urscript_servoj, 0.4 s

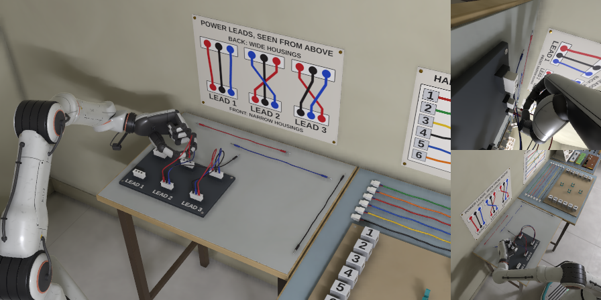R joints -42 43 87 -107 92 24, 670 193 853, 11 -93 -35, 99 11 0, 0, tips 25 56 155, 27 76 156, 9 64 89, -15 61 79, -31 60 72. Torso joints 380. Base. Camera -66 -1007 2030, 45 62 -64, 78 -62 -6
servoj([-0.7369, 0.7463, 1.5270, -1.8689, 1.6126, 0.4161])
rq_move(255)
set_thumb([0.025, 0.056, 0.155])
set_index([0.027, 0.076, 0.156])
set_middle([0.009, 0.064, 0.089])
set_ring([-0.015, 0.061, 0.079])
set_little([-0.031, 0.060, 0.072])
set_torso([0.380])
set_base([0.000, 0.000, 0.0000])

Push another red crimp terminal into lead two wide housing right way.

servoj([-0.7364, 0.7534, 1.5277, -1.8706, 1.6102, 0.4245])
set_thumb([0.025, 0.060, 0.153])
set_index([0.027, 0.071, 0.154])
set_middle([0.009, 0.064, 0.088])
set_ring([-0.015, 0.061, 0.078])
set_little([-0.030, 0.059, 0.072])
set_base([0.000, 0.000, -0.0001])
